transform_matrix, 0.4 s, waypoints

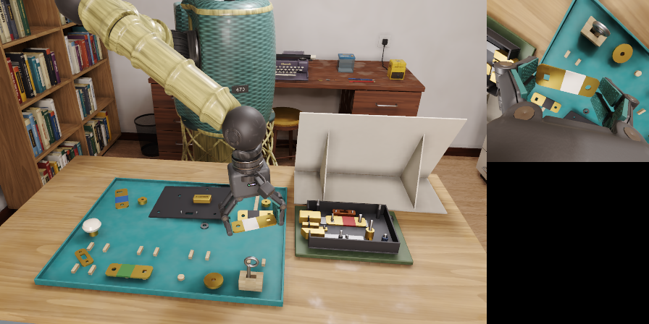R 814 -117 108, 0 9 -100, -5 -100 -9, 101. Base. Camera 1492 -305 641, -85 21 -48, 24 97 0
matrix: 0.999 -0.045 0.003 0.814 -0.045 -0.995 0.089 -0.117 -0.001 -0.089 -0.996 0.108; gripper: 0.101
base: 0.000 0.000 0.000

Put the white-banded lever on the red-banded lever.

matrix: 0.921 0.387 -0.035 0.805 0.389 -0.919 0.070 -0.075 -0.005 -0.078 -0.997 0.106; gripper: 0.085
